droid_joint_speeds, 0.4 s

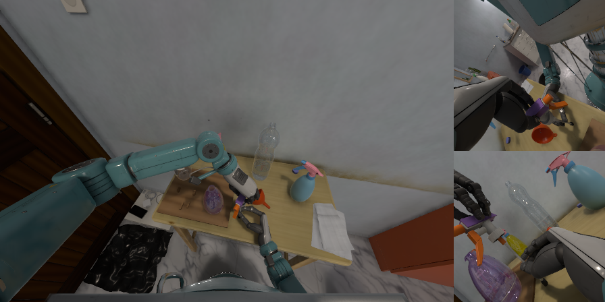R joints -17 3 -18 78 -7 34 90, 361 -59 74, 52 85 0, 85 -52 7, 0, tips 15 38 124, 23 54 125, 6 53 125. L joints 64 18 -76 99 85 -66 -52, 356 -54 208, 14 -9 -99, 52 85 0, 17, tips 13 -28 124, 21 -60 125, 4 -61 126. Torso joints 414. Base. Head 0 46. Camera 117 0 672, 70 0 -72, 0 -100 0

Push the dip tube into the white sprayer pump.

[0.00, 0.00, 0.00, 0.00, 0.00, 0.00, 0.00, 1.00, 0.000, 0.000, 0.000, 0.000, 0.000, 0.000, 0.000, 0.000, 0.000, -0.03, 0.01, -0.01, -0.02, -0.01, 0.02, -0.03, 0.98, 0.006, -0.031, -0.018, -0.001, 0.021, -0.011, 0.001, 0.012, -0.005, 0.000, 0.000, 0.000, 0.000, 0.00, 0.00]
